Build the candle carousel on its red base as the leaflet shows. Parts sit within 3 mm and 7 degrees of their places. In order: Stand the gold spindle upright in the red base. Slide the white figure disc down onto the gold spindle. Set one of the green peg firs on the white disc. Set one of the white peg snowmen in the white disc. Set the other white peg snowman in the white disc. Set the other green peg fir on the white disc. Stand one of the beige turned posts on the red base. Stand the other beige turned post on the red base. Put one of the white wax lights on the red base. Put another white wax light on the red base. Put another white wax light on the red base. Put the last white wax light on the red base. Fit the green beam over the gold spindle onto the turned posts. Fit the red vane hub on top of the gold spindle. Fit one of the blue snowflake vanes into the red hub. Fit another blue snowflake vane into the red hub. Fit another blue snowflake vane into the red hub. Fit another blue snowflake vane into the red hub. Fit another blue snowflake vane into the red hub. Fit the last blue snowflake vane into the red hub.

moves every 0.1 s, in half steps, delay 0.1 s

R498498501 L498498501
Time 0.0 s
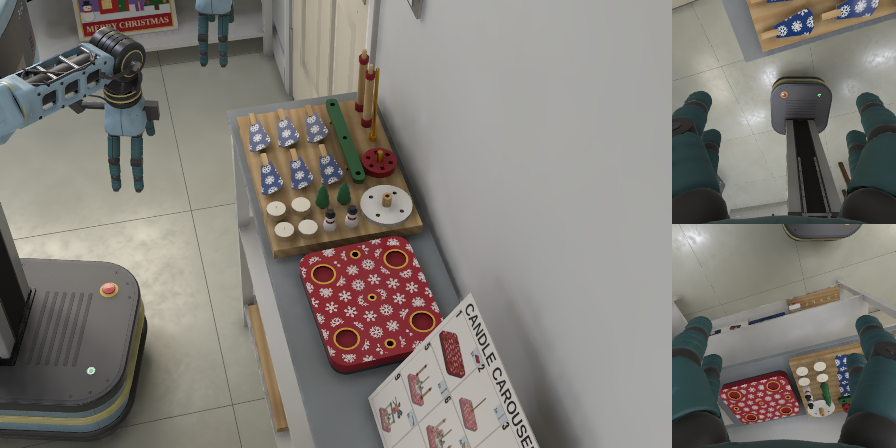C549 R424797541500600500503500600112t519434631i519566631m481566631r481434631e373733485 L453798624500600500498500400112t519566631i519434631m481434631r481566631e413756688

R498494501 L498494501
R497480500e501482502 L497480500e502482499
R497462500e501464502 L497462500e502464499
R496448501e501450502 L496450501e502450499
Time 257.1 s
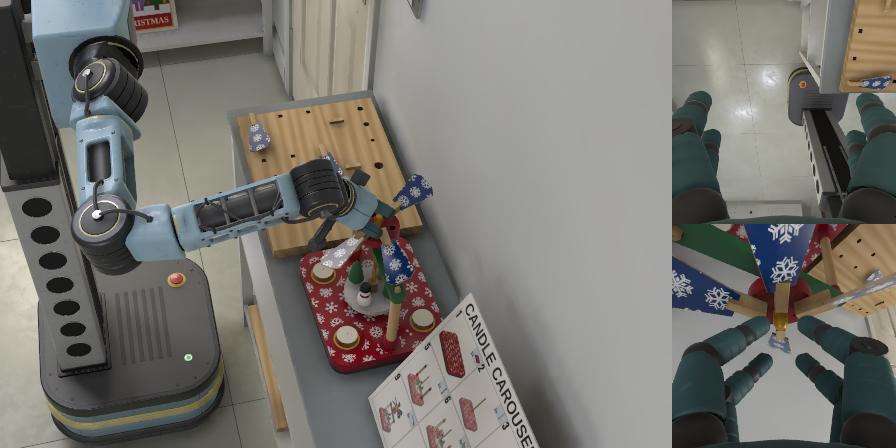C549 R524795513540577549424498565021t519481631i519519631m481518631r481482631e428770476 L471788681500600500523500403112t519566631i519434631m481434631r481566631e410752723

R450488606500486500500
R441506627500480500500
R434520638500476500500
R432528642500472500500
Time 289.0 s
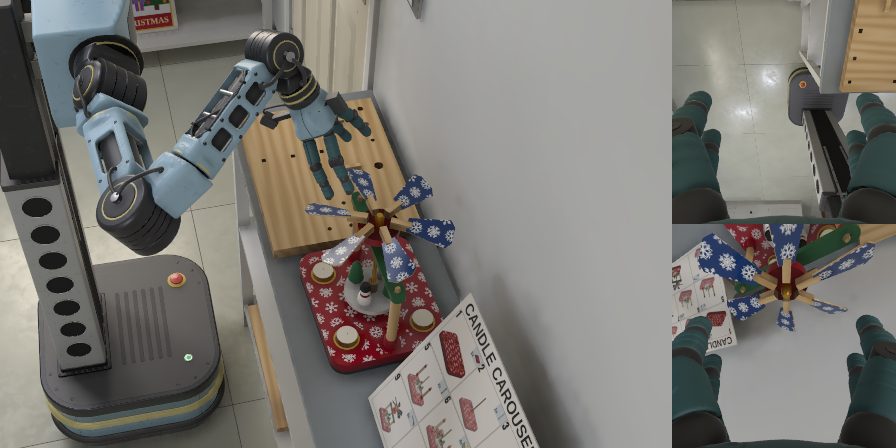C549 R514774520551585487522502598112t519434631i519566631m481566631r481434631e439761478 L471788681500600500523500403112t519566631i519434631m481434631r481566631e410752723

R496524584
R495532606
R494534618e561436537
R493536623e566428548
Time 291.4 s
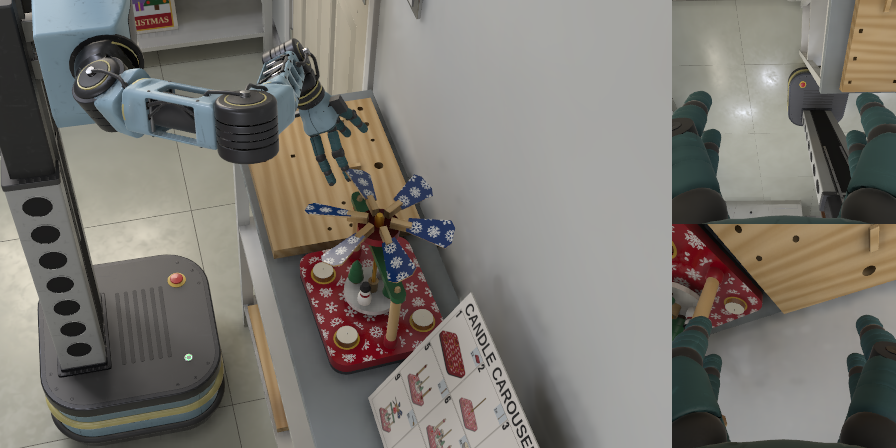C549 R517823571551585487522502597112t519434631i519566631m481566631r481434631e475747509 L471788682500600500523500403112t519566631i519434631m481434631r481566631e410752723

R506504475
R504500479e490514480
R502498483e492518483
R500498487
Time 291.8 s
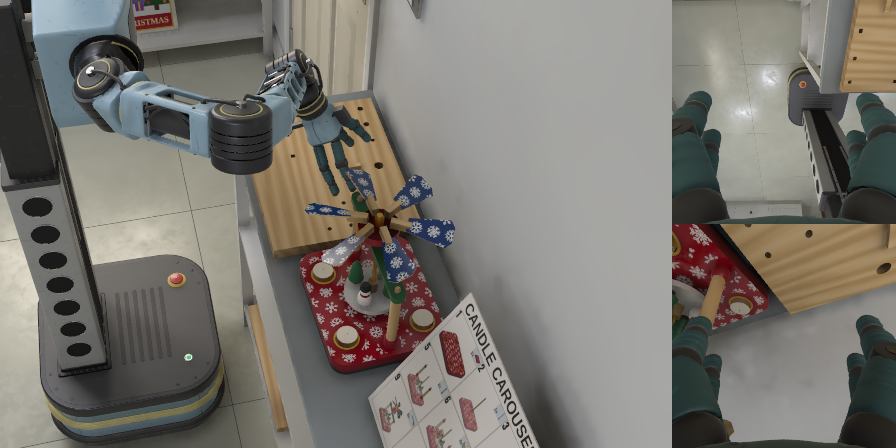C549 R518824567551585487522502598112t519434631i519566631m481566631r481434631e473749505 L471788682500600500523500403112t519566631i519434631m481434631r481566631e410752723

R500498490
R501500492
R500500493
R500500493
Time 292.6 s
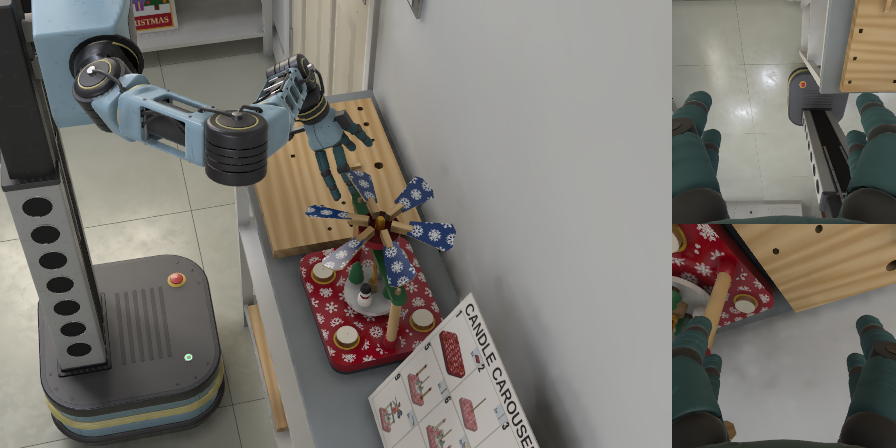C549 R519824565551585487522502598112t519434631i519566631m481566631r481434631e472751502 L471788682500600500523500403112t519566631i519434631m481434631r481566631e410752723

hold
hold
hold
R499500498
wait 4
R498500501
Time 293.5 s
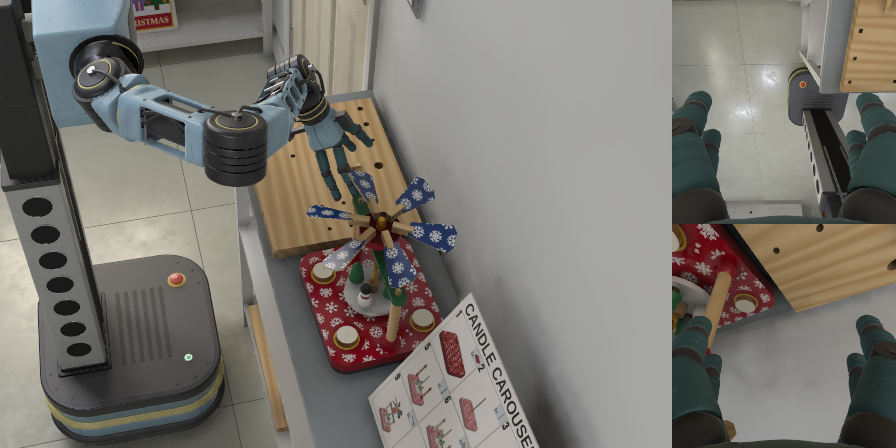C549 R519824564551585487522502598112t519434631i519566631m481566631r481434631e472751502 L471788682500600500523500403112t519566631i519434631m481434631r481566631e410752723

hold
R497500502
hold
R497500502
hold
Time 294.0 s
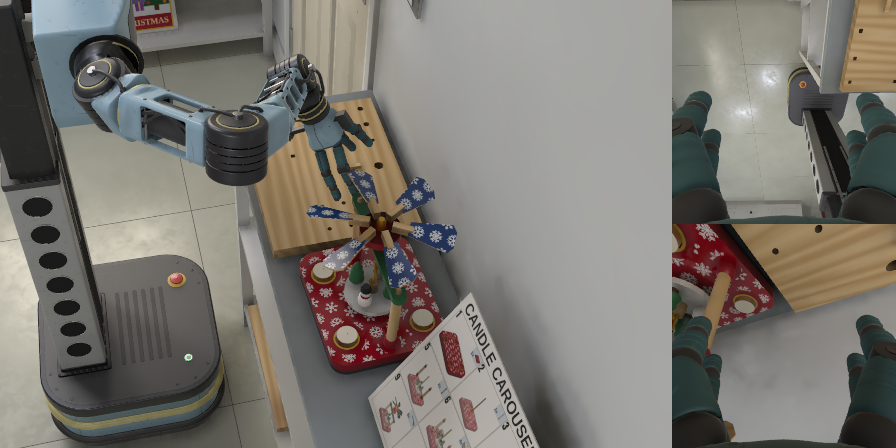C549 R519824565551585487522502598112t519434631i519566631m481566631r481434631e472751503 L471788682500600500523500403112t519566631i519434631m481434631r481566631e410752723

hold
R497498502
R496498505
R496498508
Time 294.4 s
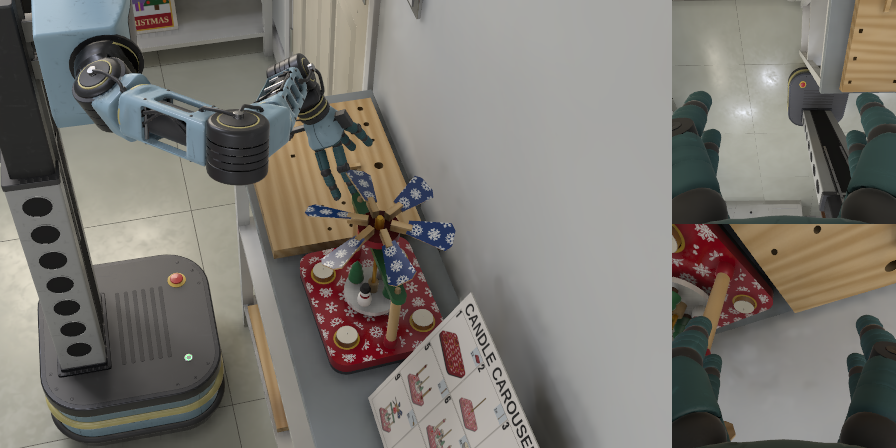C549 R519824565551585487522502598112t519434631i519566631m481566631r481434631e472751503 L471788682500600500523500403112t519566631i519434631m481434631r481566631e410752723

R492496516
R488494527
R482484539
R473474548
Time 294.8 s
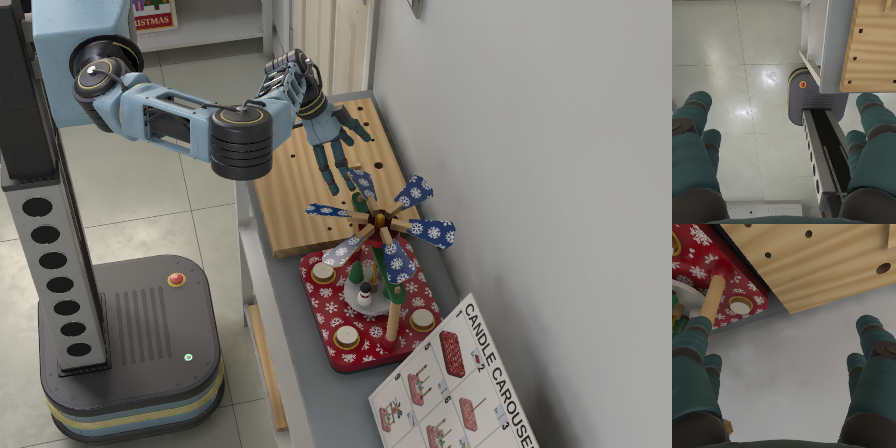C549 R518824568551585487522502598112t519434631i519566631m481566631r481434631e474751505 L471788681500600500523500403112t519566631i519434631m481434631r481566631e410752723

R466460548
R460448543e510468533
R452432539
R449424536
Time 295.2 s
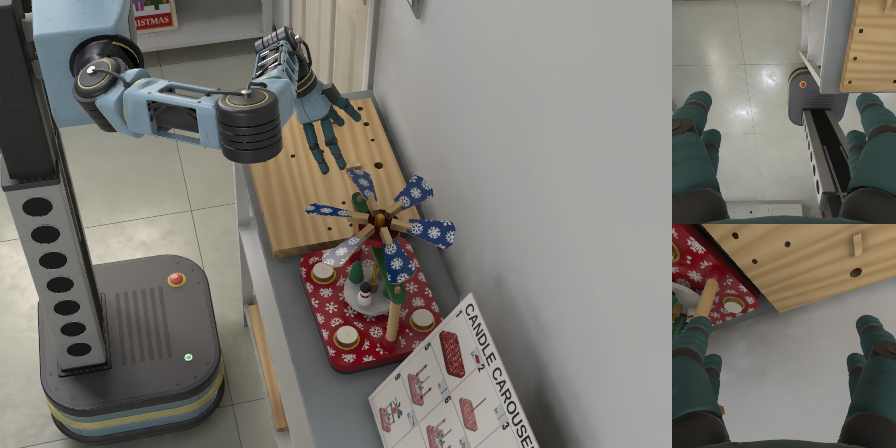C549 R512817576551585487522502597112t519434631i519566631m481566631r481434631e476748511 L471788682500600500523500403112t519566631i519434631m481434631r481566631e410752723

R455432529
R466450521
R480470510
R490486503
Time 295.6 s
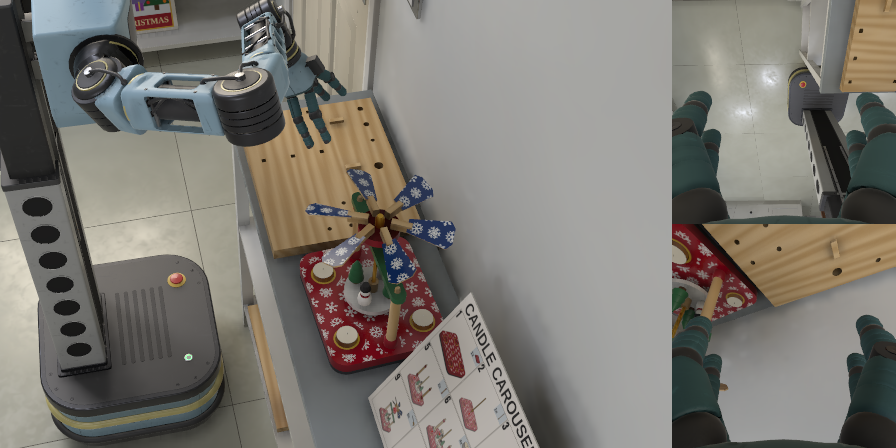C549 R505807581551585487522502598112t519434631i519566631m481566631r481434631e476742514 L471788682500600500523500403112t519566631i519434631m481434631r481566631e410752723

hold
hold
hold
hold
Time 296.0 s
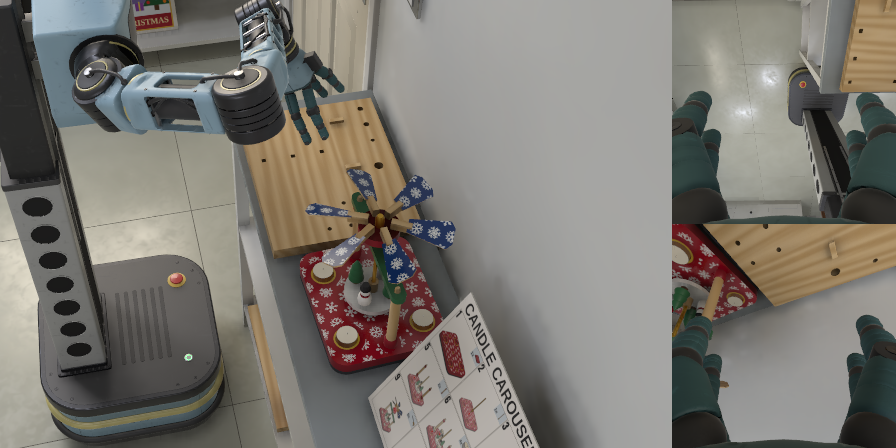C549 R505806581551585487522502598112t519434631i519566631m481566631r481434631e476741514 L471788682500600500523500403112t519566631i519434631m481434631r481566631e410752723

hold
hold
hold
hold
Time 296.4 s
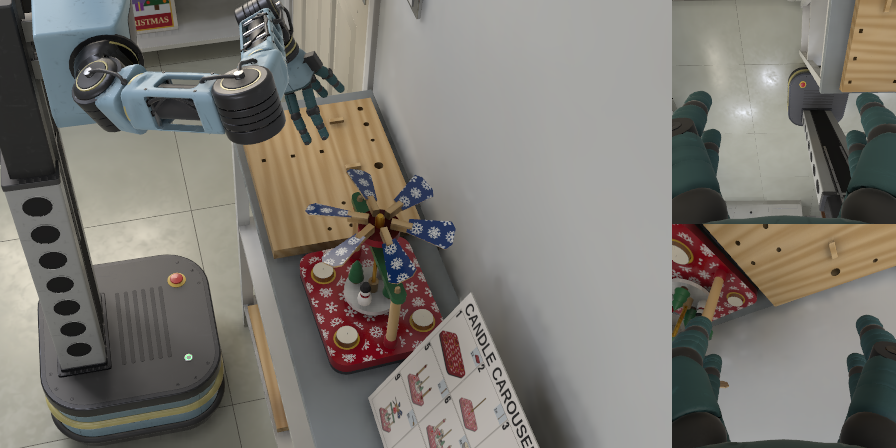C549 R505806581551585487522502598112t519434631i519566631m481566631r481434631e476741514 L471788682500600500523500403112t519566631i519434631m481434631r481566631e410752723

hold
hold
hold
hold
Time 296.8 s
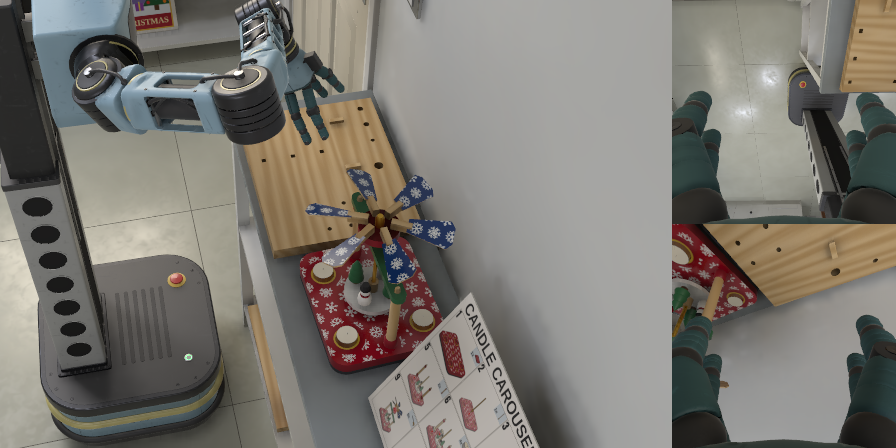C549 R505806581551585487522502598112t519434631i519566631m481566631r481434631e476741514 L471788682500600500523500403112t519566631i519434631m481434631r481566631e410752723

done
